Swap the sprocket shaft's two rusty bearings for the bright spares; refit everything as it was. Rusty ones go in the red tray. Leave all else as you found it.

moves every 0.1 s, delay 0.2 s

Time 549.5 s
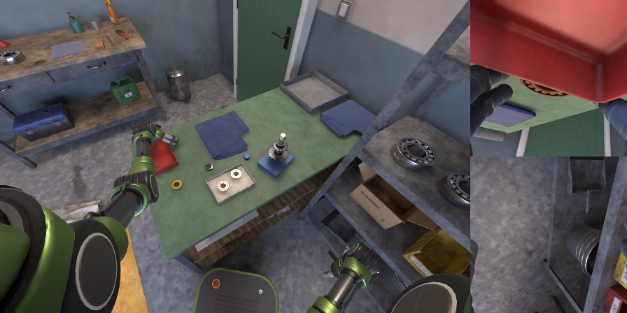C554 R608729278532591528569458558126t500425646i512574647m488574647e538653218 L412699425543582538424511564065t500542645i512460646m488460646e427630312

L501491499
L501484499
L501478500
L501478499
L500484499
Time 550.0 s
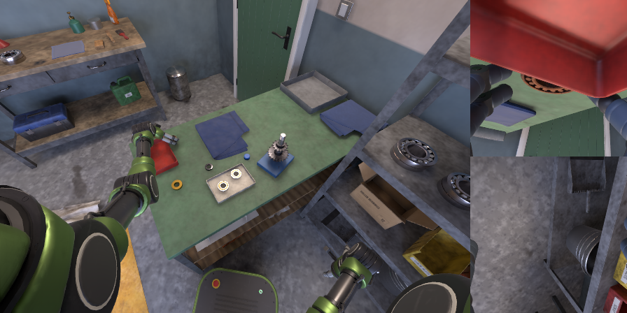C554 R608729278532591528569458558126t500425646i512574647m488574647e538653217 L412695425543582538424511564065t500542645i512460646m488460646e427631311

hold
L500496499
hold
hold
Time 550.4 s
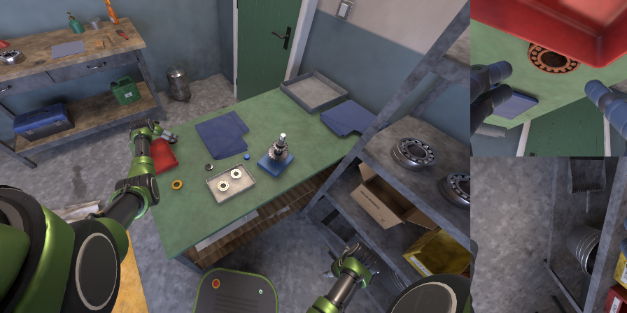C554 R608729278532591528569458558126t500425646i512574647m488574647e538653218 L412692425543582538424511564065t500542645i512460646m488460646e427631311

hold
L501504499
L501510499
L500515499
L500516499
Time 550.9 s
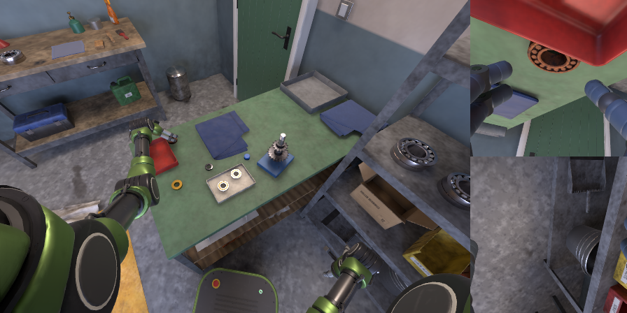C554 R608729278532591528569458558126t500425646i512574647m488574647e538653218 L412692425543582538424511564065t500542645i512460646m488460646e427631311

L500514498
L500511498
L501506499501501501500
L501503499
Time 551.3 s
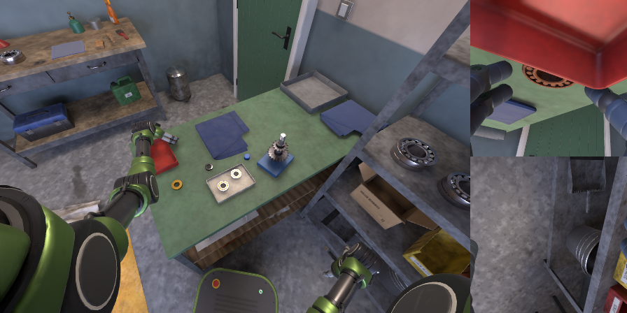C554 R608729278532591528569458558126t500425646i512574647m488574647e538653217 L412698425543582538424511564065t500542645i512460646m488460646e427630312

L501500499
L500499499500500500500
hold
hold
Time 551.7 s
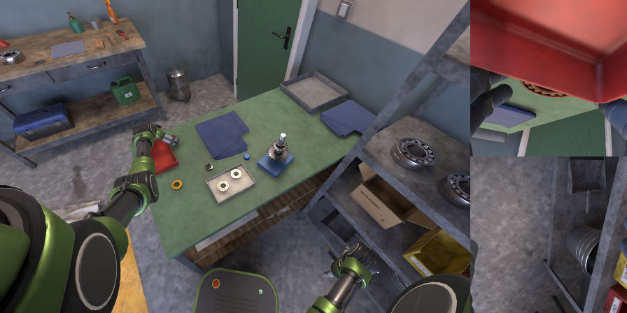C554 R608729278532591528569458558126t500425646i512574647m488574647e538653218 L412699425543582538424510564065t500542645i512460646m488460646e427630312

hold
L500491499t500499500
L501484499
L501478499
L501478498
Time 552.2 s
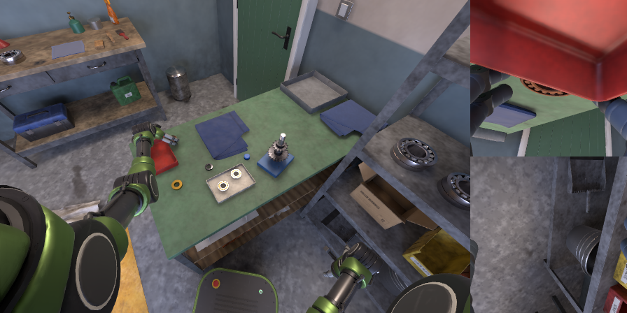C554 R608729278532591528569458558126t500425646i512574647m488574647e538653217 L412696425543582538424510564064t500541645i512460646m488460646e427630312

L501484498
hold
hold
hold
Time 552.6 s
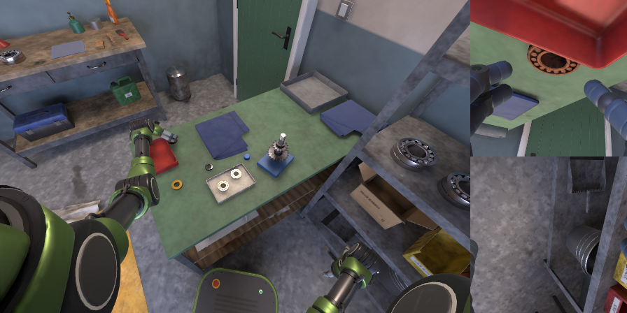C554 R608729278532591528569458558126t500425646i512574647m488574647e538653218 L412692425543582538424510564064t500541645i512460646m488460646e427631311

hold
L500504499
L500510499
L500515499
L500515499
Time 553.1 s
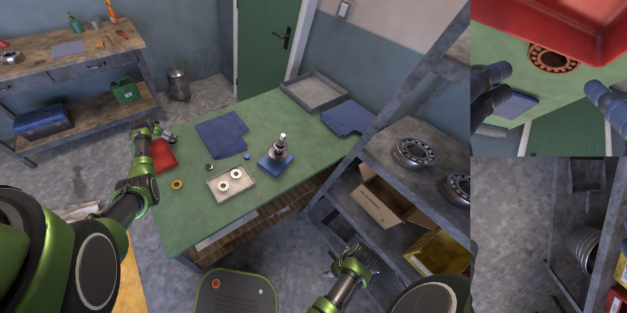C554 R608729278532591528569458558126t500425646i512574647m488574647e538653218 L412693425543582538424511564064t500541645i512460646m488460646e427631311

L500513499
L501511499
hold
L501503499
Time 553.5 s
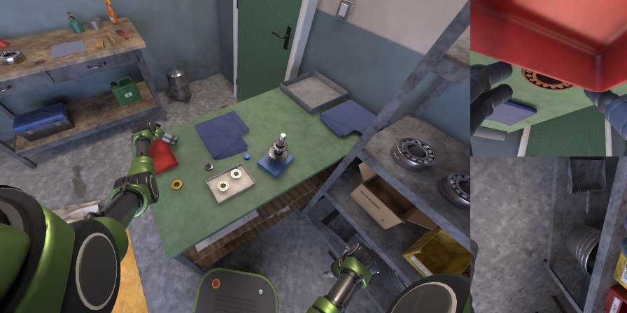C554 R608729278532591528569458558126t500425646i512574647m488574647e538653218 L412698425543582538424511564064t500541645i512460646m488460646e427630312

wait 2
Lt500501500
hold
L500495499
L500487499
L500480499
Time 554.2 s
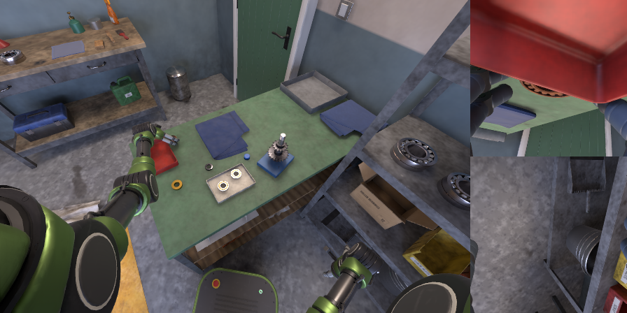C554 R608729278532591528569458558126t500425646i512574647m488574647e538653218 L412699425543582538424510564064t500541645i512460646m488460646e427629312

L501477498
L501481498
hold
hold
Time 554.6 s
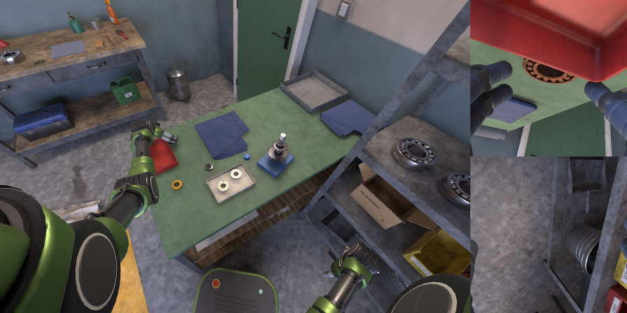C554 R608729278532591528569458558126t500425646i512574647m488574647e538653218 L412693425543582538424510564065t500542645i512460646m488460646e427631311

hold
hold
L501504499
L501510499500499500500
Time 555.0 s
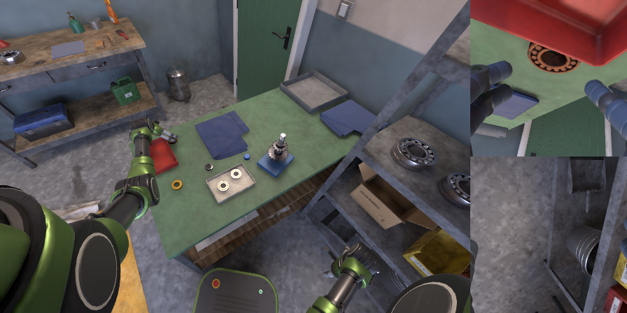C554 R608729278532591528569458558126t500425646i512574647m488574647e538653218 L412692425543582538424510564065t500542645i512460646m488460646e428631310

L501514499
L501515500
L500514500
L500511499
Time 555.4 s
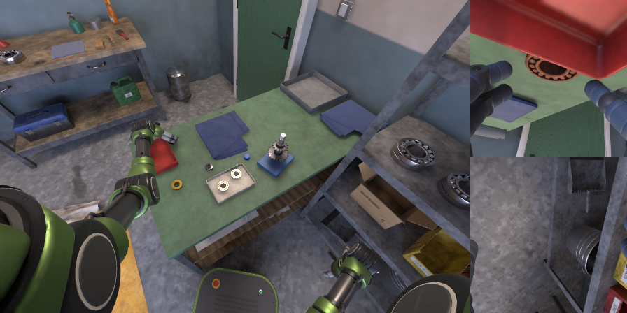C554 R608729278532591528569458558126t500425646i512574647m488574647e538653218 L413696425543582538424511564065t500542645i512460646m488460646e427630311

L500507498
hold
L501500499
hold
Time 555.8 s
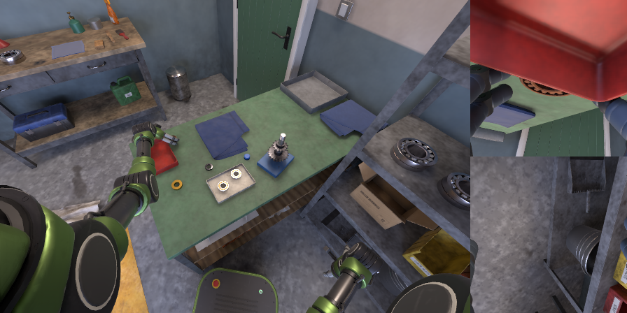C554 R608729278532591528569458558126t500425646i512574647m488574647e538653218 L412699425543582538424511564065t500542645i512460646m488460646e427630312

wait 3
L500491499
L500483499t500499500
L500478499
L501478498
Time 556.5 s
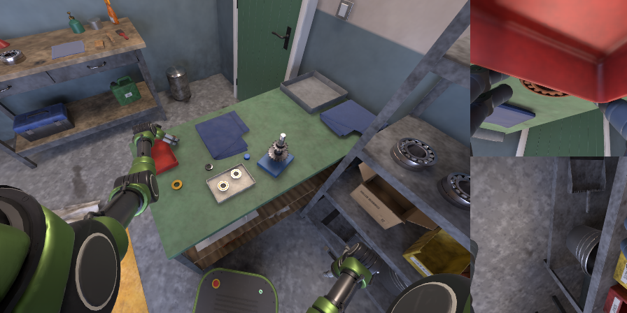C554 R608729278532591528569458558126t500425646i512574647m488574647e538653217 L413697425543582538424510564065t500542645i512460646m488460646e427630312

L501484498
hold
hold
hold
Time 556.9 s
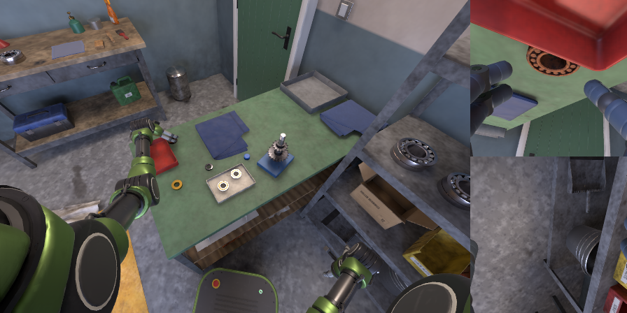C554 R608729278532591528569458558126t500425646i512574647m488574647e538653218 L413692425543582538424510564064t500541645i512460646m488460646e428631311

hold
L500505499
L499511498
L499515498
L499515499
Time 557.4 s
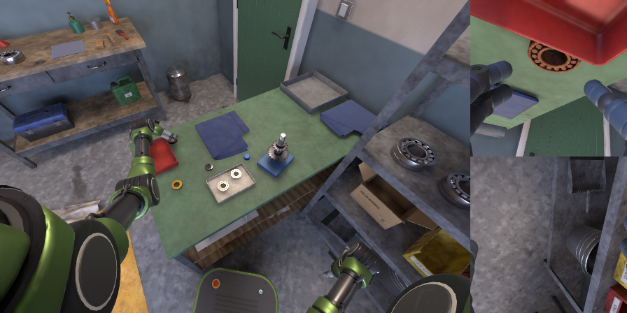C554 R608729278532591528569458558126t500425646i512574647m488574647e538653218 L413692425543582538424511564064t500541645i512460646m488460646e428631311

L500513499
L501511499
hold
hold
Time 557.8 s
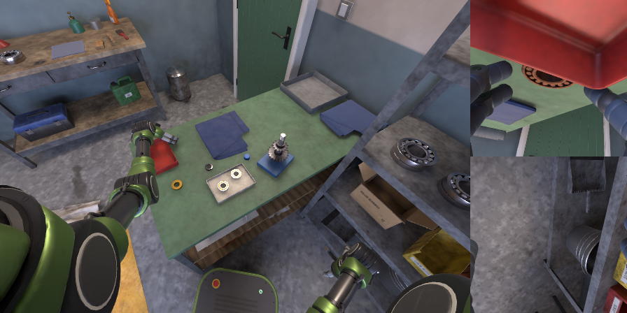C554 R608729278532591528569458558126t500425646i512574647m488574647e538653218 L412698425543582538424511564064t500541645i512460646m488460646e427630312

L500500499
L500499499
hold
Lt500501500
L501495499
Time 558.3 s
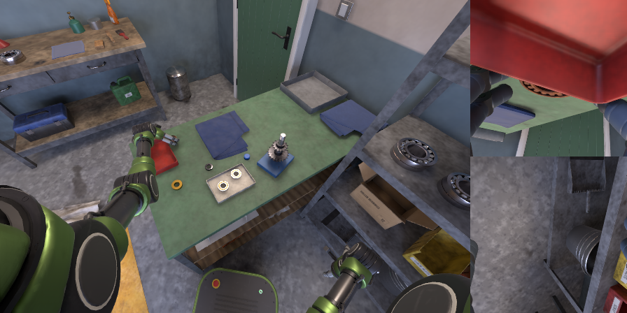C554 R608729278532591528569458558126t500425646i512574647m488574647e538653218 L412699425543582538424511564064t500541645i512460646m488460646e427630312

L501487499
L501481499
L500478498
L500481498
L500487499
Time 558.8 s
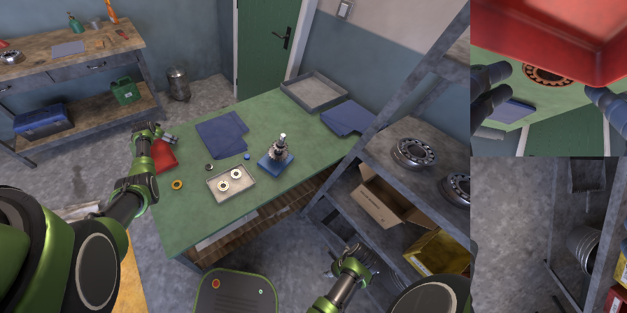C554 R608729278532591528569458558126t500425646i512574647m488574647e538653218 L412694425543582538424510564064t500542645i512460646m488460646e427631311

hold
hold
hold
hold
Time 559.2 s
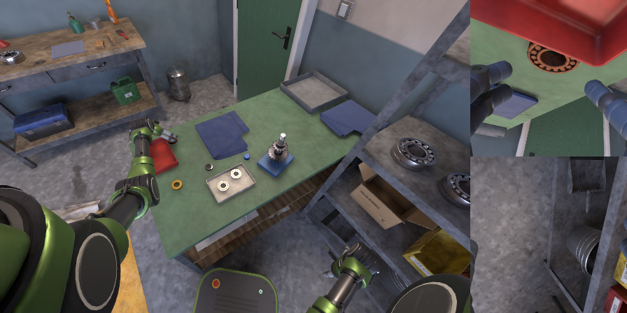C554 R608729278532591528569458558126t500425646i512574647m488574647e538653218 L412691425543582538424511564064t500542645i512460646m488460646e428631310

L501505499
L501511499500501500500
L501515499
L500515499
L500514498
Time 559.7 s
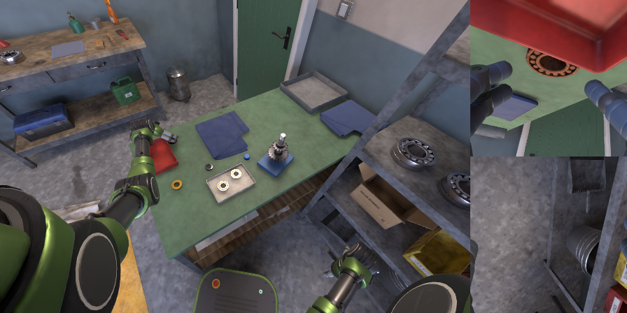C554 R608729278532591528569458558126t500425646i512574647m488574647e538653218 L412695425543582537424511564064t500542645i512460646m488460646e427630311

L500511498
hold
L501502499
hold
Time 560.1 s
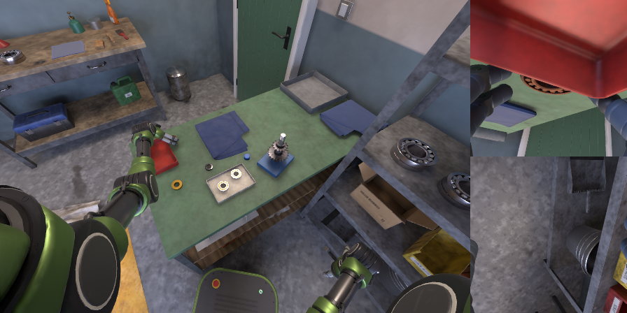C554 R608729278532591528569458558126t500425646i512574647m488574647e538653218 L412699424543582537424511564064t500542645i512460646m488460646e427629312

hold
hold
L500491499
L500484499
L500478499
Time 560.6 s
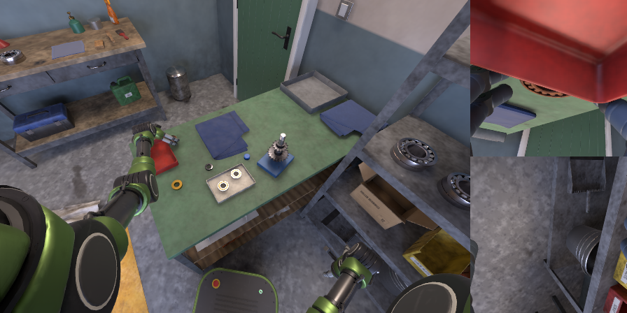C554 R608729278532591528569458558126t500425646i512574647m488574647e538653217 L412698425543582537424511564064t500542645i512460646m488460646e427629312

L501479498
L501484498
hold
hold
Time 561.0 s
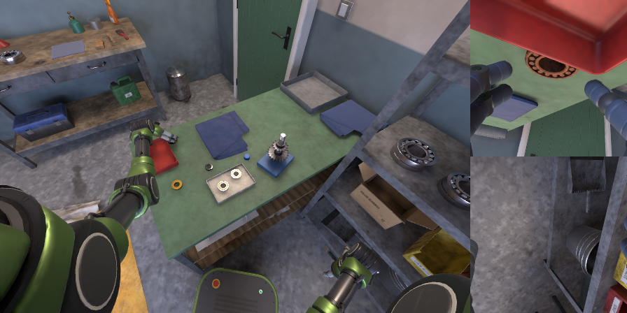C554 R608729278532591528569458558126t500425646i512574647m488574647e538653218 L412692425543582537424511564064t500542645i512460646m488460646e427631311

hold
hold
L500505500
L501511499
L501515499
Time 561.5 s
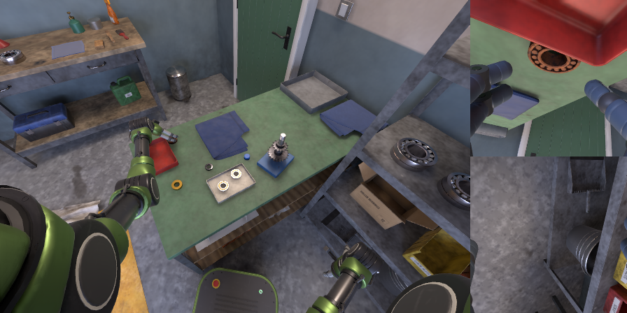C554 R608729278532591528569458558126t500425646i512574647m488574647e538653218 L412692425543582537424511564064t500542645i512460646m488460646e427631311

L501516499
L501513499
L500511499
L500506499
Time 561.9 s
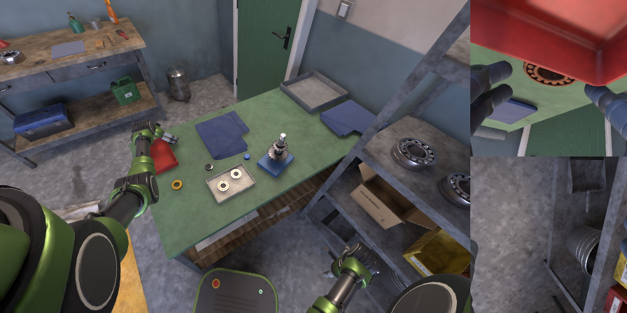C554 R608729278532591528569458558126t500425646i512574647m488574647e538653218 L413697425543582537424511564064t500542645i512460646m488460646e427630312

L500503499500499500500
hold
hold
hold
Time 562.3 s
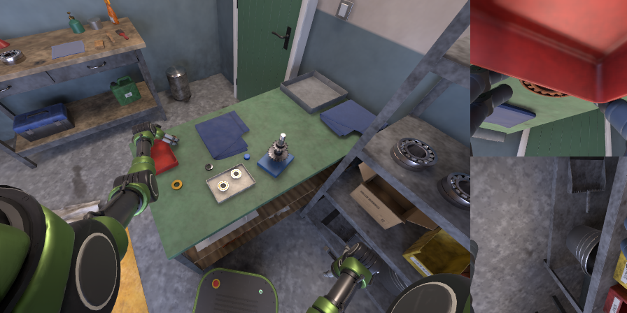C554 R608729278532591528569458558126t500425646i512574647m488574647e538653218 L412699425543582538424511564064t500542645i512460646m488460646e427629313

L501491499
L501484499
L501478499
L501478498
L500484498
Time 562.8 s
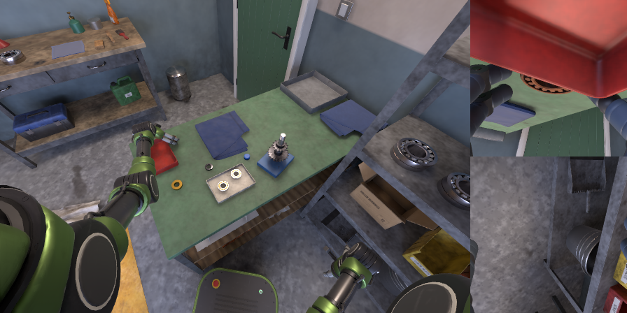C554 R608729278532591528569458558126t500425646i512574647m488574647e538653217 L412696425543582538424511564064t500542645i512460646m488460646e427630311

hold
L500496499
hold
hold
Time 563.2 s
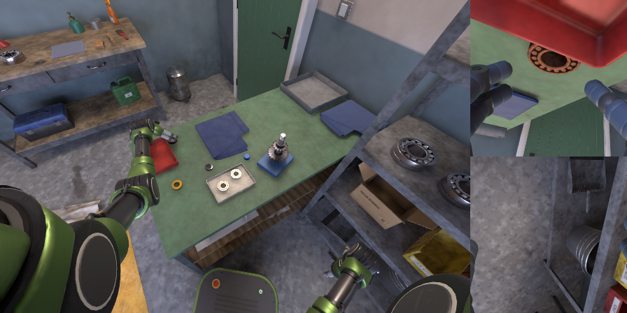C554 R608729278532591528569458558126t500425646i512574647m488574647e538653218 L412692425543582538424511564064t500542645i512460646m488460646e428631311

hold
L500504499
L500510499
L500515499
L500516498
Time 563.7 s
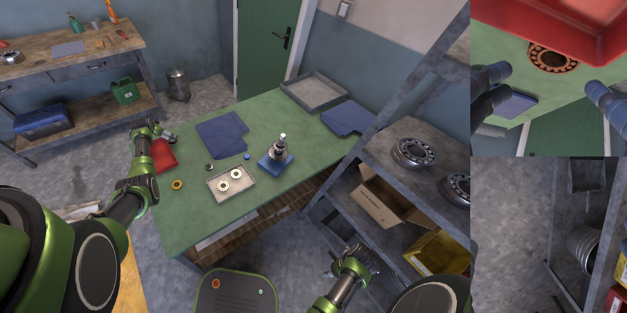C554 R608729278532591528569458558126t500425646i512574647m488574647e538653218 L412693425543582538424511564064t500542645i512460646m488460646e427631311

L500514498
L500511498
L501506499
hold
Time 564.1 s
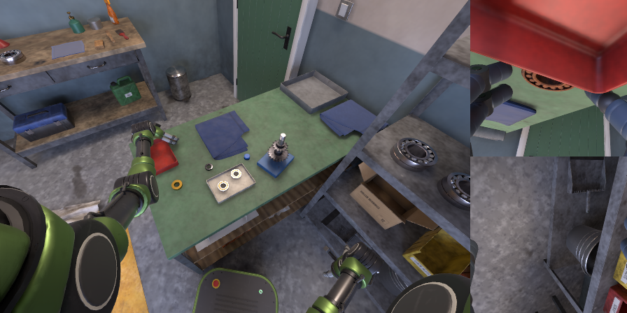C554 R608729278532591528569458558126t500425646i512574647m488574647e538653218 L412698425543582538424511564064t500542645i512460646m488460646e427630312

hold
hold
L500491499
L500484499
L500478499
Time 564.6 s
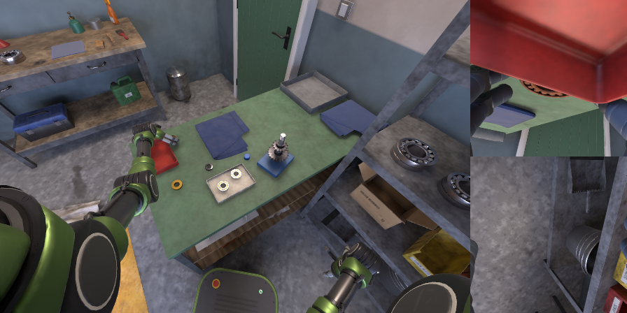C554 R608729278532591528569458558126t500425646i512574647m488574647e538653218 L412699425543582538424511564064t500542645i512460646m488460646e427630312

L501479498
L501484499
hold
hold
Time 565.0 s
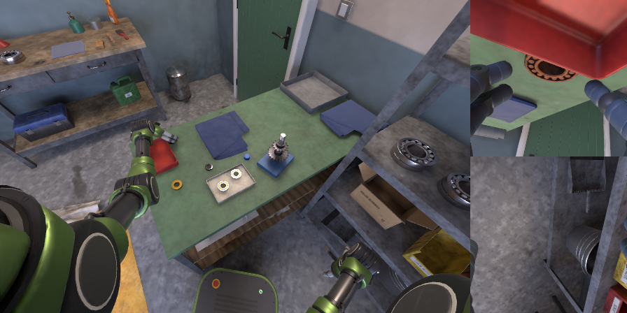C554 R608729278532591528569458558126t500425646i512574647m488574647e538653218 L412693425543582538424511564064t500542645i512460646m488460646e428631311

L500498499
hold
hold
L500505498
L500510498
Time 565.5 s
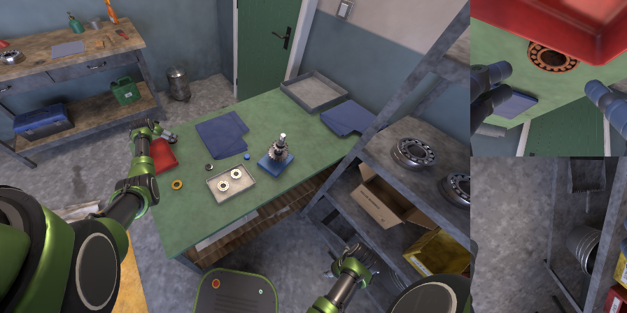C554 R608729278532591528569458558126t500425646i512574647m488574647e538653218 L412692425543582538424511564064t500542645i512460646m488460646e428631311

L501515499
L501515499
L501514499
L500511499
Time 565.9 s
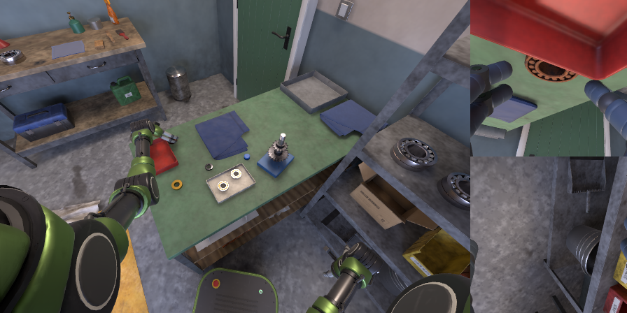C554 R608729278532591528569458558126t500425646i512574647m488574647e538653218 L412696425543582538424511564064t500542645i512460646m488460646e427630311

hold
L500502499
hold
hold
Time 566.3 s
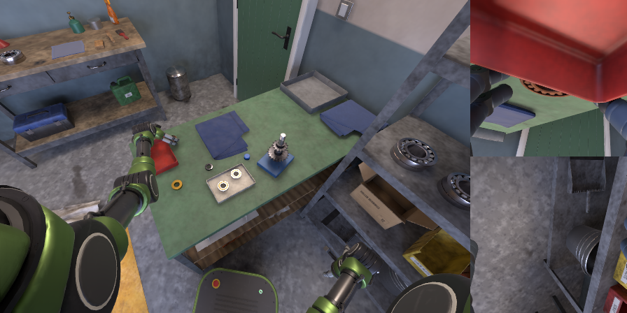C554 R608729278532591528569458558126t500425646i512574647m488574647e538653218 L412699425543582538424511564064t500542645i512460646m488460646e427629312

L501491499
L501484499
L501478499
L501479498
L501484498
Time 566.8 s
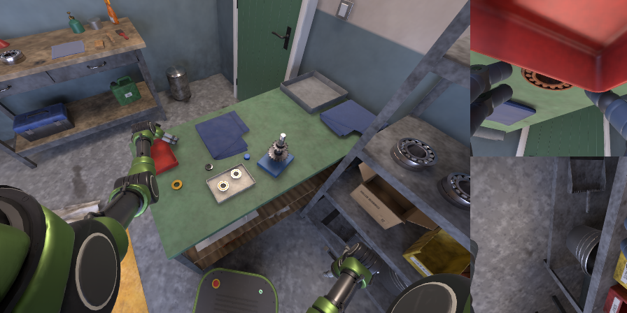C554 R608729278532591528569458558126t500425646i512574647m488574647e538653217 L412695425543582538424511564064t500542645i512460646m488460646e427631311

hold
L500496499
hold
hold
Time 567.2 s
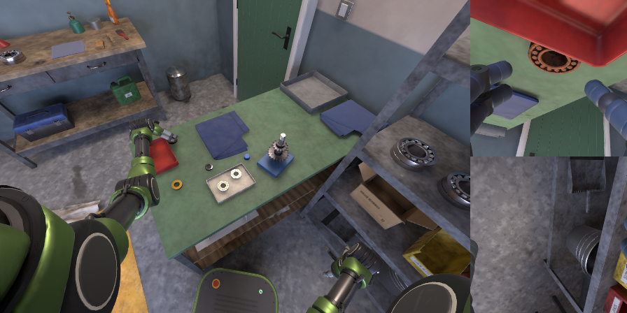C554 R608729278532591528569458558126t500425646i512574647m488574647e538653218 L412692425543582538424511564064t500542645i512460646m488460646e428631310

L500504499
L501510499
L501515499501501499500
L501516499
L500514499
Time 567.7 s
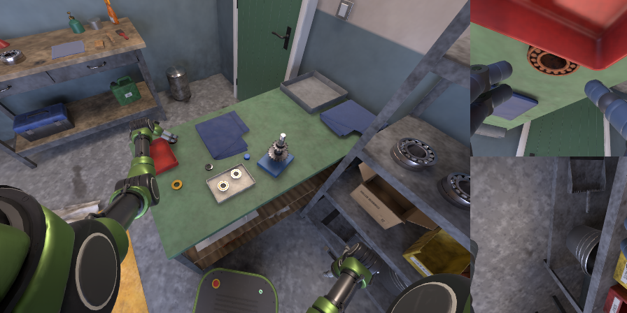C554 R608729278532591528569458558126t500425646i512574647m488574647e538653218 L412694425543582538424511564064t500542645i512460646m488460646e427631311

L500511499500500500500
hold
hold
hold
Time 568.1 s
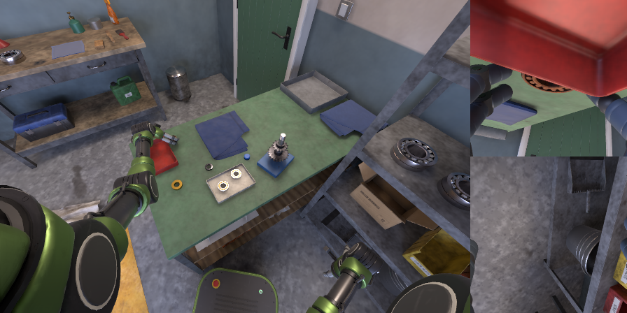C554 R608729278532591528569458558126t500425646i512574647m488574647e538653218 L412698425544581538424511564064t500542645i512460646m488460646e427629312

hold
L501491499
L500484499
L500478499
L500479498
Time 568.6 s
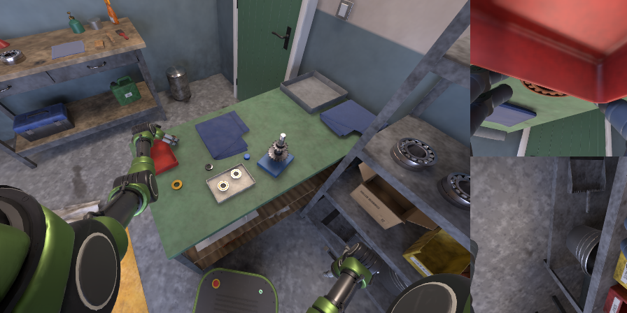C554 R608729278532591528569458558126t500425646i512574647m488574647e538653217 L413697425544581538424511564065t500542645i512460646m488460646e427630312

L501485498
L501491499
hold
hold
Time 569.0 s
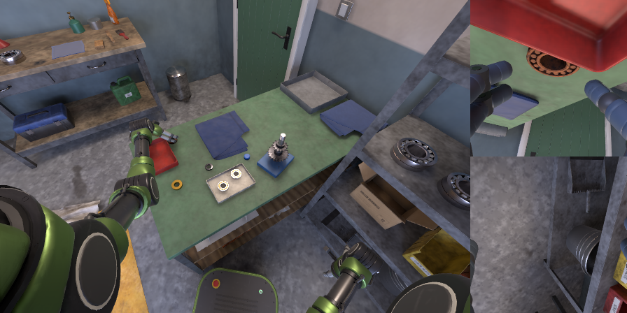C554 R608729278532591528569458558126t500425646i512574647m488574647e538653218 L412692425544581538424511564065t500542645i512460646m488460646e427631311

hold
hold
L500505498
L500510498500500501500
L500515499
